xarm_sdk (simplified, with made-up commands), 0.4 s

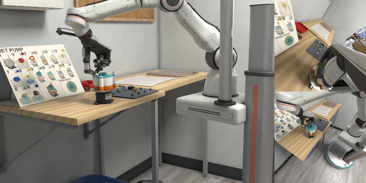R 480 417 981, 1 -2 -100, 27 -96 2, 11, tips 24 43 155, 25 89 156, 9 62 105, -14 57 94, -30 56 84. Base. Camera -777 1357 1174, 71 -68 -18, -70 -72 -2
arm.set_servo_cartesian([479.5, 416.9, 981.1, 178.7, -0.1, 15.9])
arm.set_gripper_position(71)
arm.move_thumb(24.3, 42.8, 154.9)
arm.move_index(24.7, 89.3, 156.3)
arm.move_middle(9.1, 61.8, 105.4)
arm.move_ring(-13.6, 57.4, 93.6)
arm.move_little(-30.1, 55.6, 84.3)
base.move(0.0, 0.0, 0.0)

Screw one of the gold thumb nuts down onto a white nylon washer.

arm.set_servo_cartesian([480.5, 415.9, 988.1, 178.6, -0.2, 16.0])
arm.set_gripper_position(95)
arm.move_thumb(24.3, 39.8, 154.9)
arm.move_index(23.7, 91.6, 156.3)
arm.move_middle(8.9, 61.9, 104.8)
arm.move_ring(-13.7, 57.4, 93.7)
arm.move_little(-29.9, 55.6, 84.4)
base.move(0.0, -0.1, 0.0)
